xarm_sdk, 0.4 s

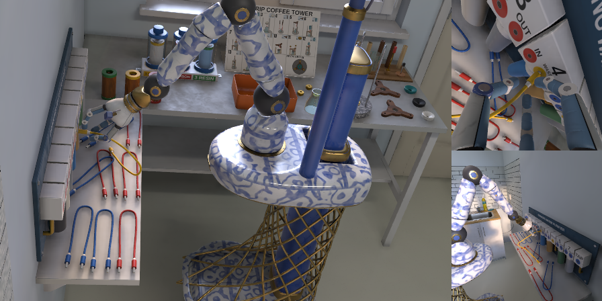R 597 40 188, 72 -2 -69, 31 -88 35, 31, tips 0 -23 147, 20 12 147, -20 12 147. Base. Camera 508 1518 1253, -17 -79 -59, -98 11 14
arm.set_servo_cartesian([596.6, 40.4, 187.8, 152.9, -39.0, 37.5])
arm.set_gripper_position(184)
arm.move_thumb(0.0, -23.5, 146.9)
arm.move_index(19.8, 12.3, 146.9)
arm.move_middle(-20.1, 12.0, 146.8)
base.move(0.0, 0.0, 0.0)

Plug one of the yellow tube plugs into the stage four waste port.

arm.set_servo_cartesian([598.3, 41.4, 187.2, 150.7, -40.0, 40.4])
arm.set_gripper_position(182)
arm.move_thumb(0.0, -23.3, 146.9)
arm.move_index(19.6, 11.5, 146.9)
arm.move_middle(-19.9, 12.0, 146.8)
base.move(0.2, 0.0, 0.0)
